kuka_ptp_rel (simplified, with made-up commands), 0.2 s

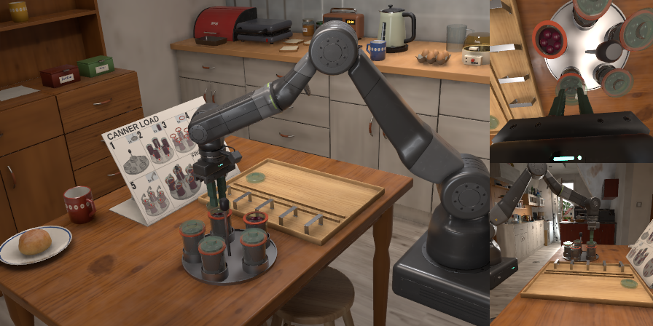R joints -29 48 64 0 68 29, 616 238 886, -1 0 -100, 0 100 0, 23. Torso joints 392. Base. Camera -292 1112 1536, 62 -68 -40, -76 -65 -8

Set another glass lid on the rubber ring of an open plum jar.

PTP_REL {A1 -0.08, A2 0.01, A3 0.13, A4 -0.01, A5 -0.15, A6 0.08}
GRIP(0.0)
